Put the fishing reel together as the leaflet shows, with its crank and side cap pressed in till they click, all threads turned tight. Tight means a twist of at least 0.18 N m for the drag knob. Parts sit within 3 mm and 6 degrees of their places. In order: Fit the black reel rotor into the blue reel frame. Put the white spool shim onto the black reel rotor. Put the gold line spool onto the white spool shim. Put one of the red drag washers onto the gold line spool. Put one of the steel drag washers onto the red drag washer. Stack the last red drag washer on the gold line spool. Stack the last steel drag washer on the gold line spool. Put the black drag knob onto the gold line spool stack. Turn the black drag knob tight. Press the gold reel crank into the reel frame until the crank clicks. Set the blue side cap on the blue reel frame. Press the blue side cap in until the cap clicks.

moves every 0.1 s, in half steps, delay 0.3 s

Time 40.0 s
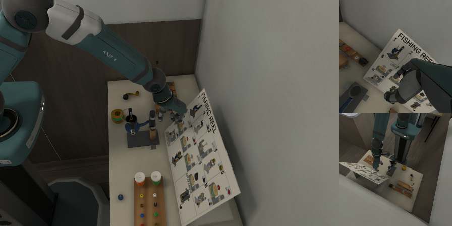C551 R506692402475597502596525509032t515515624i516579626m506544574e428574382

R521570602512492484500
R521576594512494484500
R521580584512494486500
R519574566510496488500
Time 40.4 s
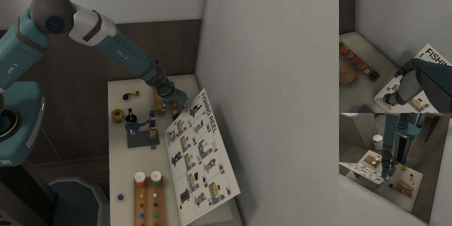C551 R511704426485599506597514519036t515512624i516581626m506544574e435584394

R512562544508498490500
R506548522
R504536508
R502518500
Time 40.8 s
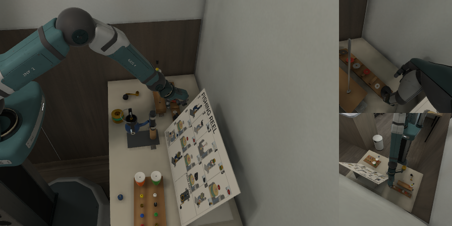C551 R515721444493599513597503524036t515512624i516581626m506544574e442599404

R500504500
hold
hold
R500512498
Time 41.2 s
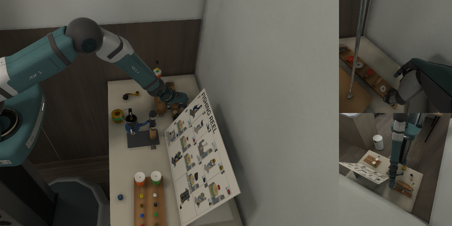C551 R517729447496599515597501524036t515512624i516581626m506544574e444606406

R500526498
R500536498
R500538498502502500500
R500534500
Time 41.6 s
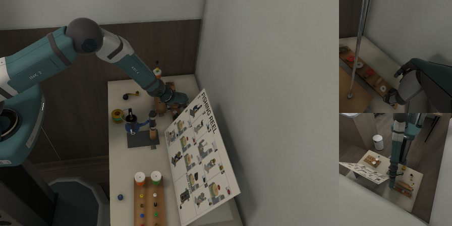C551 R516730447496599515597500524036t515512624i516581626m506544574e444607406

R500526500
R500514500
hold
hold
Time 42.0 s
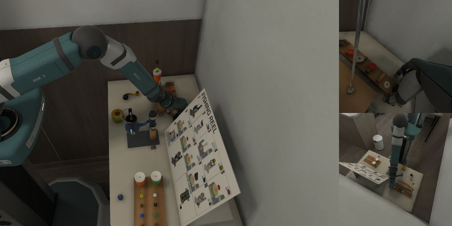C551 R516737447496599515597500523036t515512624i516581626m506544574e446613407

Rt500505500i500495500
hold
hold
Rt500505500i500495500
Ri500495500
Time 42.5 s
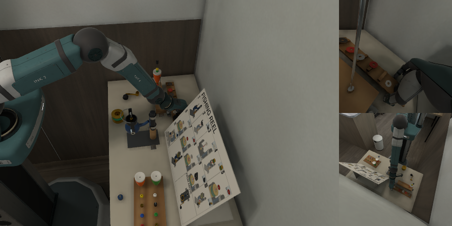C551 R516739447496599516597500523036t515512624i516581626m506544574e446615407

Rt500504500i500495500
Rt500505500i500494500
Ri500494500
Rt500503499i500496499
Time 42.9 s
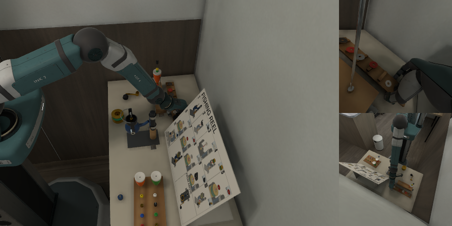C551 R516739447496599516597500523029t516516625i516575626m506544574e446615407

R498502498t500509499i501491498m500500498
Rt500515497i501485496m500500497
Rt500516497i501484496m500500497
Rt500517497i502483496m500500497
Rm500500497
R504502500m500500497
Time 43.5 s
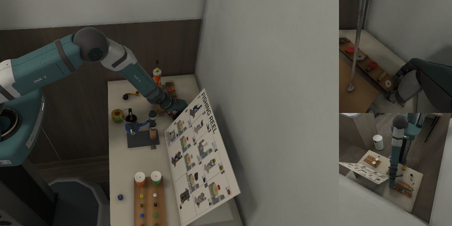C551 R516739447496599516597500523025t516518624i515572625m506544573e446615407

R510502500m500500497
R514502498
R520502496500500498500m500500497
R524502496500502498500
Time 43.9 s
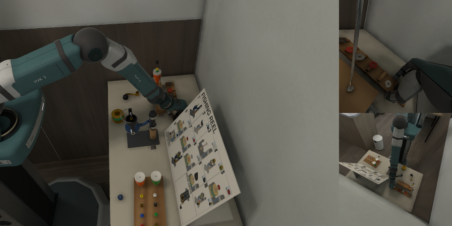C551 R517739447496599515597500523025t516518624i515572625m506544568e447615407

R528502498m500500497
R530502498500502500500
R532502498
R532502500500502500500m500501499
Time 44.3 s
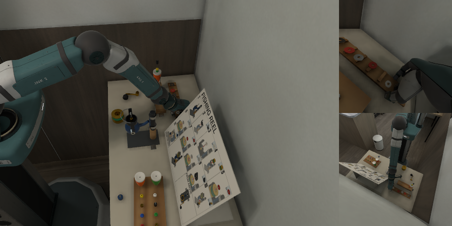C551 R521739446496599515597500522025t515518624i516571625m506544565e447617406

R532502502
R532502504502502498500
R530502504t502514497i501487497
R530502504502502500500t502516497i501485497
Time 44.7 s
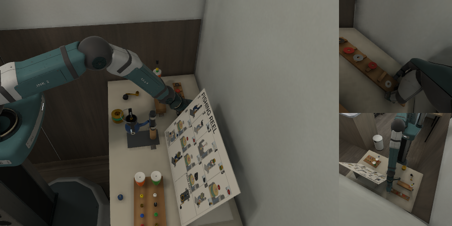C551 R528739446496599515598501521025t515518624i516571625m506544563e449621405

R528502506t502517497
R524502506502502500500
R522502506
R514502504
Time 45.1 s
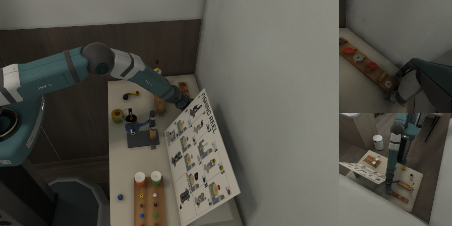C551 R533739447496599516598500520025t515518624i515571625m506545563e450626405

R508502502
hold
R500502500
hold
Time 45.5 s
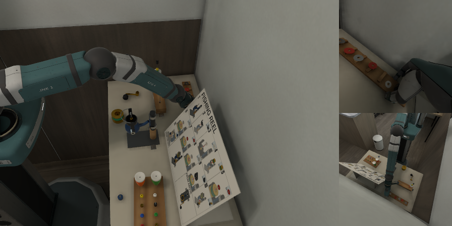C551 R538739449497599516598500519025t515518624i515571625m506545563e450630405

Rt501509499i501492499
Rt500499500i500499500
Rt500498500i500502500
Rt500496500i500504500
R500502500t500493500i500511500m500499503
Rt500493500i500512500m500499506
Rt501494500i501511500m500500506
Rt501499500i501507499m500500506
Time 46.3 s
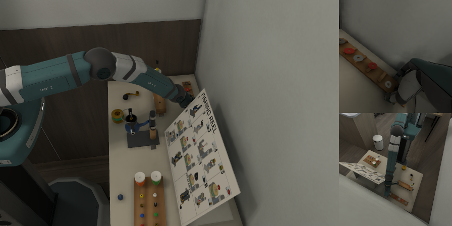C551 R538739449497599516598500519029t514515624i515573625m506545563e451630405

R500498500m500500505
R500494500t501506500i500497500m500499504
R498480502502504500500t500512499i500489500m500499500
R496462502506508500500t501516498i501483499m500500497
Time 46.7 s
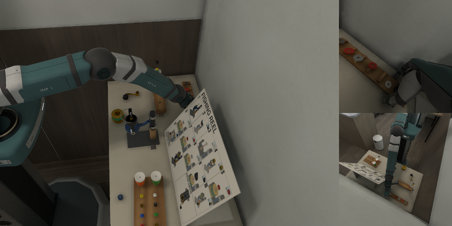C551 R538739449497599516598500519041t515508624i516585625m506544570e451630405

R494460504508510502500t500498500i499500500m500500501
R492478506508510502500
R494500510506506502500i499508501
R498516512
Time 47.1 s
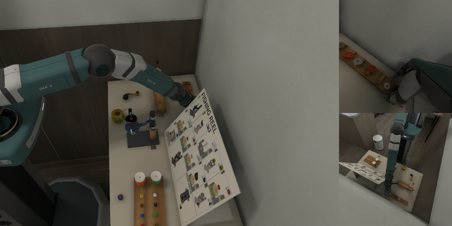C551 R538735449497598519599500516025t515519624i516576625m506543572e450626405

R500520510
hold
hold
hold
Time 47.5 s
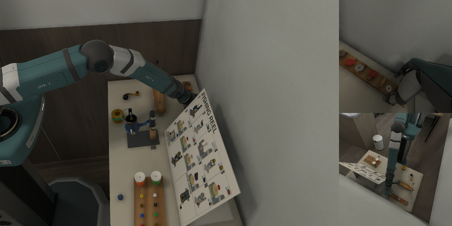C551 R536733451497597523599501511035t515513624i515582625m506543574e449624406

hold
R500500500t500499500i500501500
Rt500494501i500507501
Rt500485501i500512501
Rt500482500i500519499
Rt500483498
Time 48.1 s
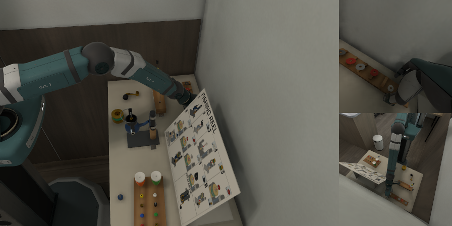C551 R536735452497597523599501512036t515512624i515582626m506543574e450626406

Rt500489497i501510497
hold
Rt500498499i500503499
Rt500499500
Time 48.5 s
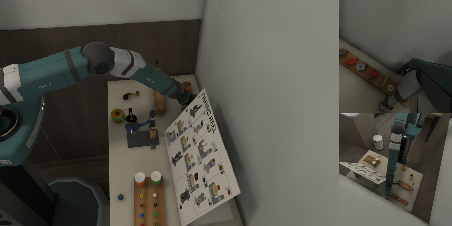C551 R536735452497597523599501512060t515496625i515599626m506543574e450626406

hold
hold
hold
hold
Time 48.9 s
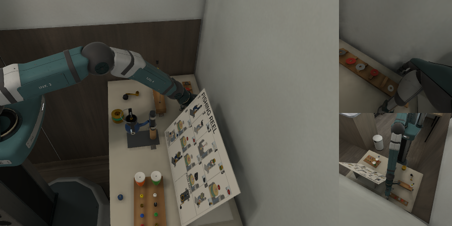C551 R536735452497597523599501512071t515488623i515606623m506543574e450626406

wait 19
R500502500t500504501i500492502
R500504500498498500500t500512501i500482498
R500506500
R498506500498498500500t500511499i500487490
R498504500498496500500t500510494i501488485
